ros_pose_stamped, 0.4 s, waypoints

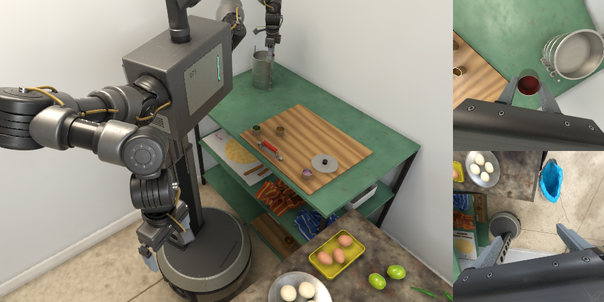R 372 -516 464, 0 0 -100, 0 -100 0, 110. L 32 732 264, 0 0 -100, -23 97 -1, 43. Base. Camera 721 -780 1163, -40 60 -70, 85 52 -4
right_pose: {position: {x: 0.3725, y: -0.5158, z: 0.4640}, orientation: {x: -1.000, y: 0.000, z: 0.000, w: 0.000}}
right_gripper: {position: 0.1100}
left_pose: {position: {x: 0.0322, y: 0.7322, z: 0.2638}, orientation: {x: -0.117, y: 0.993, z: -0.002, w: 0.001}}
left_gripper: {position: 0.0434}
base: {forward: 0.0000, left: 0.0000, turn_left: 0.000}

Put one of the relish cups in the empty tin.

right_pose: {position: {x: 0.3724, y: -0.5156, z: 0.4643}, orientation: {x: -1.000, y: 0.000, z: 0.000, w: 0.000}}
left_pose: {position: {x: -0.0190, y: 0.8165, z: 0.2754}, orientation: {x: -0.174, y: 0.985, z: 0.000, w: 0.002}}
left_gripper: {position: 0.0375}
